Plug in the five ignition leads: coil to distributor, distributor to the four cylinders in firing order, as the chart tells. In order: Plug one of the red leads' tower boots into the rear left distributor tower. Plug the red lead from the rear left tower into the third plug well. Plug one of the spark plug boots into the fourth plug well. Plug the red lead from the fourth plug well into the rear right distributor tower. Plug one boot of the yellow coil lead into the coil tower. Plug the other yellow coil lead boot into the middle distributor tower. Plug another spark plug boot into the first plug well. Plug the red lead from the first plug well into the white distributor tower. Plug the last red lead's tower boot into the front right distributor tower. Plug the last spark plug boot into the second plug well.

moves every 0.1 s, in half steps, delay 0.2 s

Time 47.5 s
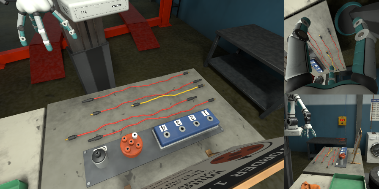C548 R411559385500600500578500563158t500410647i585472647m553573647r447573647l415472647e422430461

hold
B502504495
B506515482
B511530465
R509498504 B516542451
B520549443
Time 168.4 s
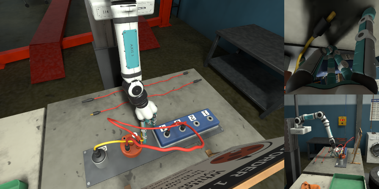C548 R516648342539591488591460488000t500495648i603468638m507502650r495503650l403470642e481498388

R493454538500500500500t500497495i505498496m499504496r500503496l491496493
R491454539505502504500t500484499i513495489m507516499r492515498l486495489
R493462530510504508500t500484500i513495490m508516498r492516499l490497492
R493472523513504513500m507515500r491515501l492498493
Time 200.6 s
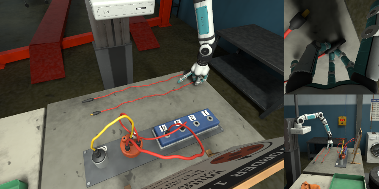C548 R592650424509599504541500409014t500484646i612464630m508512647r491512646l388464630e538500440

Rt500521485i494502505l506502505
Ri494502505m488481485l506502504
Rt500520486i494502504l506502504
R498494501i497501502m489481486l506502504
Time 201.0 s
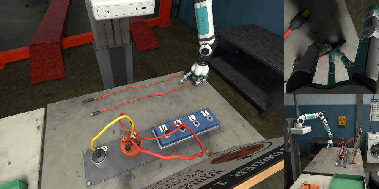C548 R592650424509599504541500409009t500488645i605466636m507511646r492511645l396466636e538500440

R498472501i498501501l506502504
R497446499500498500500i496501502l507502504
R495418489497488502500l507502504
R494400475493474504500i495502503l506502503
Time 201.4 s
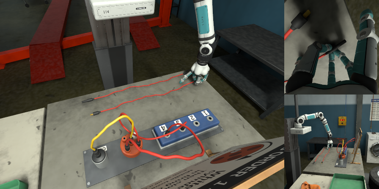C548 R592648424509599505541500409009t500488644i599468640m507511646r492511645l402468640e537498440

R491400449487464509500i495502502l505502503
R488414425479456516500
R487434416475454523500i497501502r511484487
R488450415471454526500i497501501
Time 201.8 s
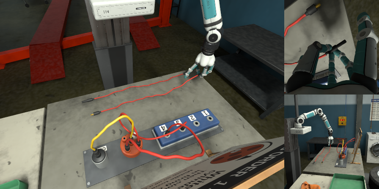C548 R591629418506600500556497417009t500488644i593470643m507511646r492511645l410470644e532483440

R488464418469456529500
R486472419466460531500
R485476421464462533500
R487478423464462533500
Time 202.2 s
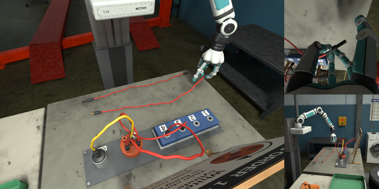C548 R589618399491598480581495442009t500488644i589471645m507511646r492511645l411471645e530481439

R487480420463464535500
R486478419462468536500
R485474413459470536500
R484474408458472534500
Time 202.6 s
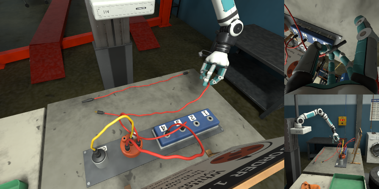C548 R586613380478585452594505467009t500488644i589471645m507511646r492511645l411471646e533487439

R487492402460478530500
R490518402464484525500
R494544423476490515500
R499558451489494505500
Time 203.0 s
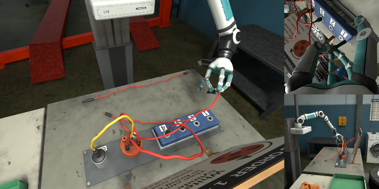C548 R583609356472558424596523482009t500488644i589471645m507511646r492511645l411471646e535502434

R501552471
R500540486
R500520496
R497506499
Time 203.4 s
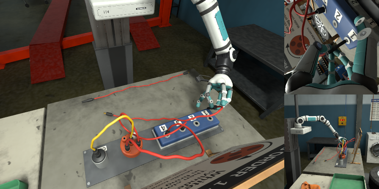C548 R583619346472551419595526483009t500488644i589471645m507511646r492511645l411471646e536515431

hold
Rt500519487m489480485r512484487
hold
hold
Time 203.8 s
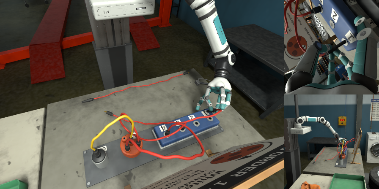C548 R583621345472550418595526484009t500488645i589471645m507511646r492511645l411471646e536518430

R497498502498500501500
hold
hold
hold
R502500492
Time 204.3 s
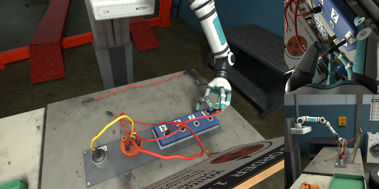C548 R583622345472550418595526483009t500488645i589471645m507511646r492511644l411471646e536519430

R504502483
R503504479
R505502478498498501500
R505504478
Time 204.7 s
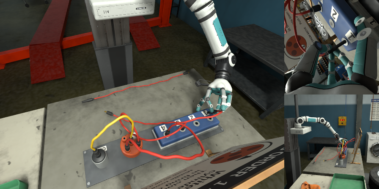C548 R584622343472550418595527483009t500488645i590471644m507511646r493511645l411471646e535523429

R505504478i497503502m490480485
R503502482t500521486i497504503
Ri496505503
R498500494t500523485i495506504m491480486
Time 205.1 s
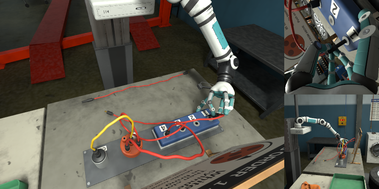C548 R586623340471550419595528484010t500486646i598464639m507511646r493511645l411471646e534527429

hold
Ri495506504r510483487
hold
hold
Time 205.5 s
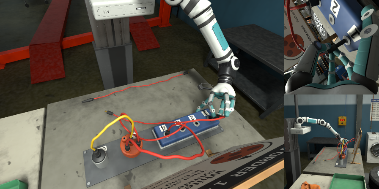C548 R586624339471551419595528484012t500484647i602463637m507511646r493511645l411471646e534528428

Rt500525483m492479486
hold
hold
R501500494
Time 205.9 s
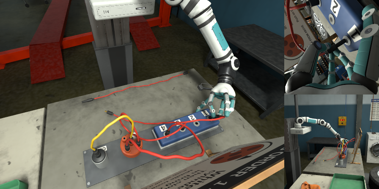C548 R586624339471550419595528484012t500484647i603463636m507511646r493511645l411471646e534528428

R503504493494498499500i495505504m493479486r509483488
R502508489
R504510488i495506504m493478486r508482488
R502508492i495506505
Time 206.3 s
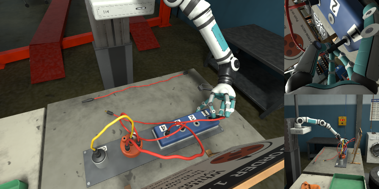C548 R586625338471550418594529484012t500484647i604462634m507511646r493511645l411471646e534530428

R498508497t500526482i495506505
hold
hold
R496500505499496498500t500524484i495506505m495480488r507483489
R493496512503496498500t500521487m498482490r505486491
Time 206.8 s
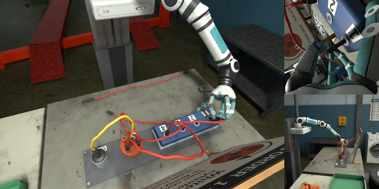C548 R587626338471550418594529484012t500484647i607461632m507511646r493511645l411471646e533534428

R491496515503498493500t500518489i495505505m500484492r503488493
R490494518502500489500t500517490i494503504m501485493r503489494
R491496520504500488500t500516491i494503504m503486494r503491495
R491498520505500490500t500515492i494503504m495490494r506494496
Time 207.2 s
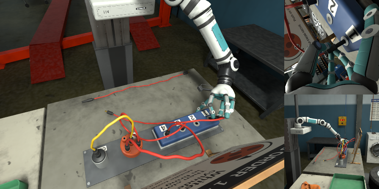C548 R586625339473552419595527486013t500483647i605465635m506511646r491511645l411471646e534527428

Ri495502503
R495502510503500498500t500514492i495502503m496490494
Ri496501503m497490495r506495496
Ri496501502
